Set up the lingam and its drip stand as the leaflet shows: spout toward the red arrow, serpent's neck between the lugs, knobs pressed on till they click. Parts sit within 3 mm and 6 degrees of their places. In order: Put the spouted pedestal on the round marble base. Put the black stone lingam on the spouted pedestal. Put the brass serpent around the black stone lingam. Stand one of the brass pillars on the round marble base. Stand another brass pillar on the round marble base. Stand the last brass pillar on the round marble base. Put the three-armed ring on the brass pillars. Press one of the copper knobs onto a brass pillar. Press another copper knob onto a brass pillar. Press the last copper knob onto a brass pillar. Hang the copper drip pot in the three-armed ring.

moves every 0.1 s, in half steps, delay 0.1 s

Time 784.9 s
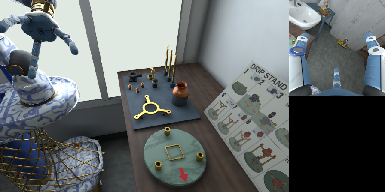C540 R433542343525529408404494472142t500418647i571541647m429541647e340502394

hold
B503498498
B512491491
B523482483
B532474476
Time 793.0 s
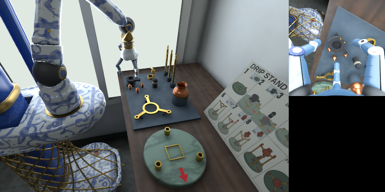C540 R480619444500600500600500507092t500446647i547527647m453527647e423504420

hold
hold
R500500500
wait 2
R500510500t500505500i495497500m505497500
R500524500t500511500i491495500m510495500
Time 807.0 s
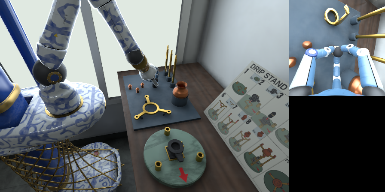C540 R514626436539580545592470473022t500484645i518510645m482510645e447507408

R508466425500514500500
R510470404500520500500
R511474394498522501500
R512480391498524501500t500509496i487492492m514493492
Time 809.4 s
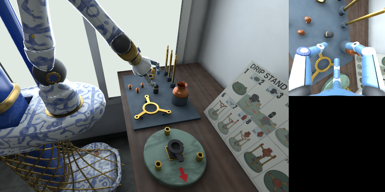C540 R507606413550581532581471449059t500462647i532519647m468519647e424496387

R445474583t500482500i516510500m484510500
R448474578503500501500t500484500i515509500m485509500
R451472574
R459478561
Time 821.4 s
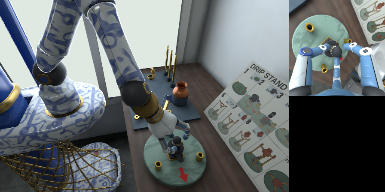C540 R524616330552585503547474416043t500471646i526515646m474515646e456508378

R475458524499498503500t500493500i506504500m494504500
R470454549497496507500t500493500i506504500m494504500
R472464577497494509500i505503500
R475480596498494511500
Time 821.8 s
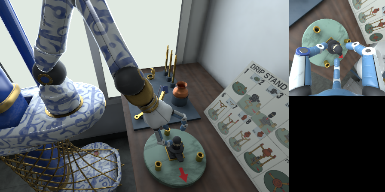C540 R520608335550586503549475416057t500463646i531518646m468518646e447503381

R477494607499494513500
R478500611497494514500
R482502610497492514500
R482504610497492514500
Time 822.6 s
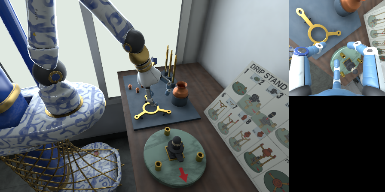C540 R511607380534594503561481423062t500461646i534520646m466520646e429497393

R491506612497492514500e502512554
R491506609497494514500
R494506610500494514500
R495508611500492514500
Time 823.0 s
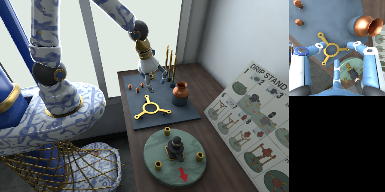C540 R509609403524597502566486426062t500461646i534520646m466520646e429500404

R497508610499490513500
R497508610499492513500
R500508611499492513500
R501510610499492513500
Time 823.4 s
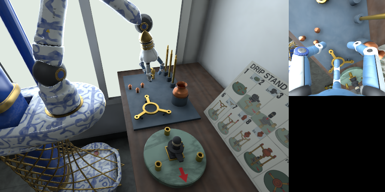C540 R509610426514599502571491430062t500461646i534520646m466520646e432505417

R501512610499492513500
R500514608499494513500e519548562
R501516595499494510500
R500518579500496507500
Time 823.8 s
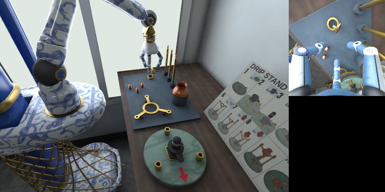C540 R509613451503600500575497434062t500461646i534520646m466520646e437516433

R500520550501498504500
R500518529502498503500
R501510512
R502502503
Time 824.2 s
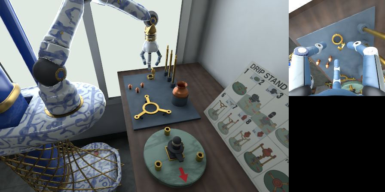C540 R509617461500600499577499436062t500461646i534520646m466520646e439521437

hold
R500500500
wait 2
R500502500
R502512499i499499500m501499500
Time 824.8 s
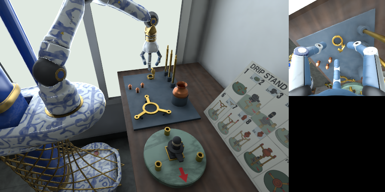C540 R510617462500600500577500436062t500461646i534520646m466520646e440521437

R502526499t500507499i491494498m509495498
R501544497t500502500i498499500m501499500
R501556497t500505499i493496499m506496499
R502560499t500499501i502502501m498501501
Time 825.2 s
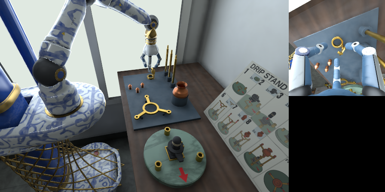C540 R510622461500600500577500436052t500465646i529516646m471517645e441523438

R502556499t500501501i500500501m501500501
R502544499t500501500i498499500m502499500
R499530498t500507499i491495498m508495498
R499516498t500501500i501500500m500500501
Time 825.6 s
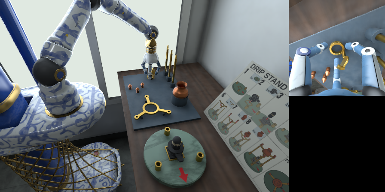C540 R510634461500600500577500436052t500465647i529517646m471517646e444528441

Ri503502501m498501501
Ri505503501m496502501
R500498500t500502500i498499500m502499500
Rt500505500i496498500m504498500
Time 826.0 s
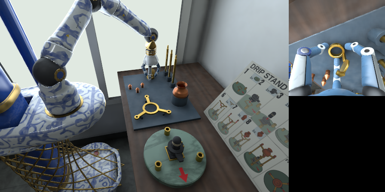C540 R510636461500600500577500436050t500467646i529517647m472516647e445529441

hold
Rt500504500i496498500m504498500
Rt500499500i496498500m501500500
Rt500505498i494496497m507496497
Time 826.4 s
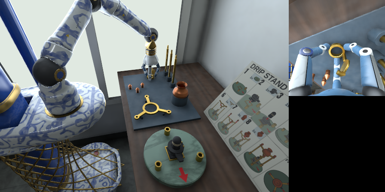C540 R510636461500600500577500436042t500471647i524514647m475515647e445528441

Rt500516494i482489491m519489491
Rt500525489i472484484m529483483
Rt500526488i471484482m531482481
hold
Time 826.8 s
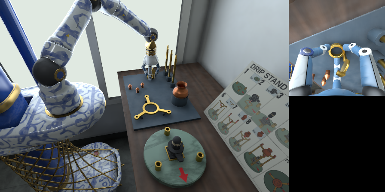C540 R510636461500600500577500436037t500473646i523513646m477514646e445529441

Rm529481482
Rt500524489
hold
R499496498
R500484493
R504470481500498500500
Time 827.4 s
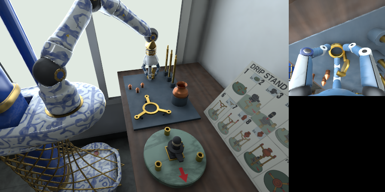C540 R510636461500600500577500436037t500473646i523513645m477514646e445528441

R508464451500492500500
R513464422500488500500e500464464
R513468400500484500500
R514470392498482501500
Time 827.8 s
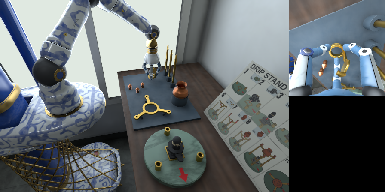C540 R512628449500600501581500441037t500473646i523513645m477514646e445520433

R515472389498482501500
R515474386498482501500i470485483m528480482
R515476386498480501500
R515476386498480501500
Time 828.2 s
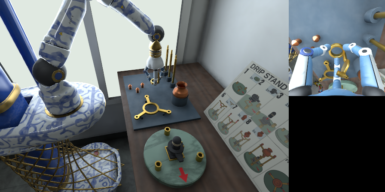C540 R514624428500600501587500451037t500473646i523513645m477514646e447515424

R517476388498480501500
R517476388500480500500e512486453
R515474386499480498500
R514474387497480499500
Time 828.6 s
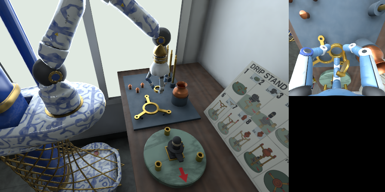C540 R517619405500600501594500465037t500473646i522513645m477513646e450511412

R515476386498480501500
R517478388498480501500
R515476386500480500500
R514474387500480500500
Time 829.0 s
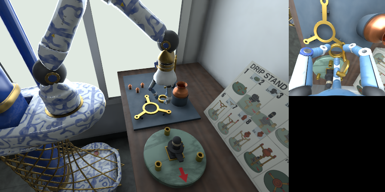C540 R519614381500600501598500479037t500473646i522513645m477513646e453509402

R515476386498480501500
R515478386497482499500
R515480386499482498500e529514457
R515480389500482500500i472484483
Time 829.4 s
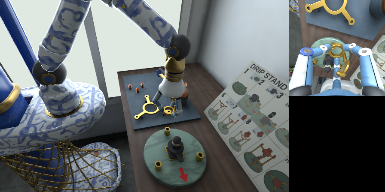C540 R522609357499600501600501493037t500473646i522513645m477513646e458510391

R514486399500484500500
R510492411499488498500
R508502437499492498500
R505508461497494499500
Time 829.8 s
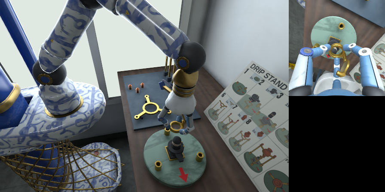C540 R524606336499600501600501505037t500473646i522513645m477513646e464514381

R504510481
R501508494
hold
R498502501
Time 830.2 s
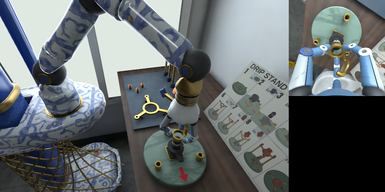C540 R525608330499600500600501508037t500473646i522513645m477513646e467516378

R500500500
R500500500
hold
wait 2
R498504501
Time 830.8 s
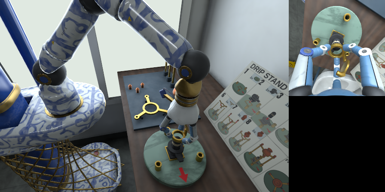C540 R525608330499600500600501508037t500473646i522513645m477513646e467516378

R497510499498500501500
R497516499
R500518500
R500522500
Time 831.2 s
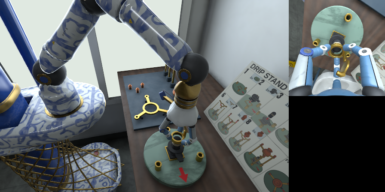C540 R525611330499600499600501508037t500473646i522513645m477513646e467517378

R500526500
R500524500
R500520500
R497520499
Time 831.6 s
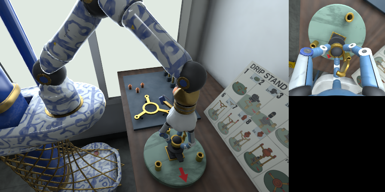C540 R525616330499600499600501508037t500473646i522513645m477513646e469519378

R499524498
R500522500
R500518500
R500510500
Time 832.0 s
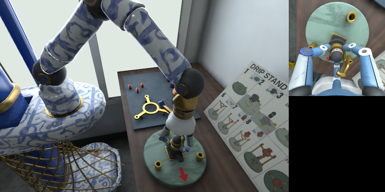C540 R525621330499600499600501508037t500473646i522513645m477513646e471520377

hold
hold
R501502502
hold
hold
R500500500
hold
hold
Rt500524488i473483483
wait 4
Rt500518493i480488490m521486489
Rt500505498i494496498m507496498
Rt500499500i501500500m499500500
R500500500t500499500i501501500m499500500
Rt500499500i501501500m499500500
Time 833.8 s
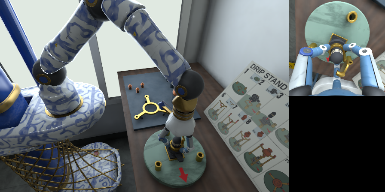C540 R525622330499600499600501508041t500471646i524514646m475514646e471521377

Rt500498500i501501500m499501500
Rt500494500i505503500m495503500
Rt500494500i506503500m494504500
hold
Rm498501500
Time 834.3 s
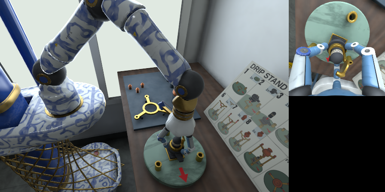C540 R525622330499600499600501508053t500465646i529517646m470517646e471521377

R500496500t500497500i504502500m497502500
R500480500
R501460502500502500500t500503500i498499500m503498500
R501436504500504500500t500510500i491495500m509495500
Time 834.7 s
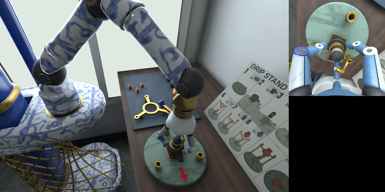C540 R525618330499600499600501507059t500463646i533518646m468519647e470519378

R502416511500506500500t500511500m510494500
R507402522500510500500t500501500i499500500m501499500
R512400540500514500500t500507498i491495497m510494496
R521412560500514500500t500516494i480488491m521488490
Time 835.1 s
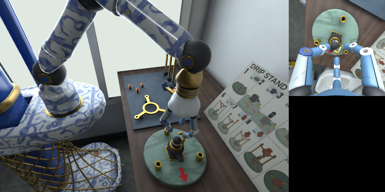C540 R526601333500600499600500502043t500470646i526515646m475515646e465515380

R526430579501514502500t500525489i470483483m530483482
R532452594501514502500t500497502i504502503m495503503
R533468603501514502500
R533482608502514499500t500487507m485510509e502506547
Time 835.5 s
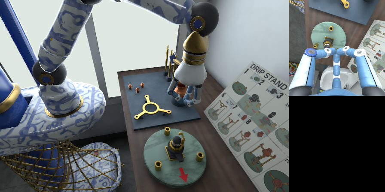C540 R532588350499600499600501491011t500484642i511506641m490506641e461512386

R532490609502516499500i506504503
R526494610502516499500
R521498611502516499500
R518502613502516499500
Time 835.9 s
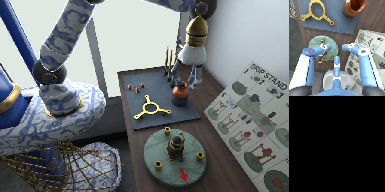C540 R539585376500600499598500478033t500475647i521512646m479512646e461513398

R513504614503514501500
R508506613503514501500
R502508611502514499500
R498510612502514499500
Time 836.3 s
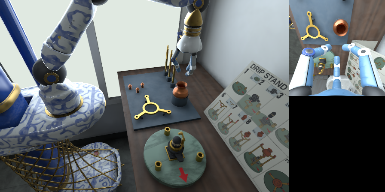C540 R541586397500600500595500469033t500475647i521512646m479512646e461515405

R496514613500514500500e496518551
R493518613500514500500e496522551
R493520608502514499500e495522547
R492520597502512499500
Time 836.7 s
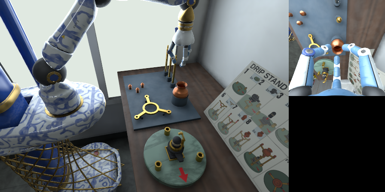C540 R541590421500600499591500459033t500475647i521512646m479512646e460519415

R494524581503510501500
R496524555
R497520531502502499500
R499510513
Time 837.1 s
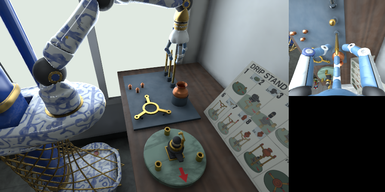C540 R540594435500600500589500454033t500475647i521512646m479512646e461523422

hold
hold
R499500498
hold
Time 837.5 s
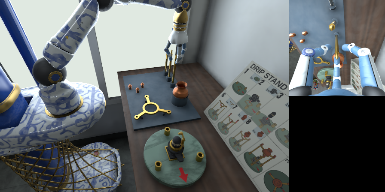C540 R540595436500600500589500454033t500475647i521512646m479512646e460524423

R500500500
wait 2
R500510500t500504500i497499500m502498500
R500524500500502500500t500504499i496498499m504498499
R500536500t500512495i487492494m513492494
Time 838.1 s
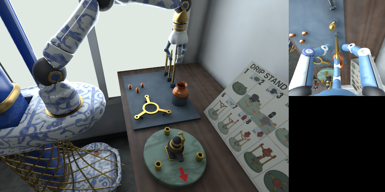C540 R540596436500600500589500454032t500476647i521512646m479512646e460524423

R500540500t500503500i497498500m503498500
R500534500t500502499i498499499m502499499
R499524498t500507497i491495496m508495496
R500512500t500500501i500500501m499500501
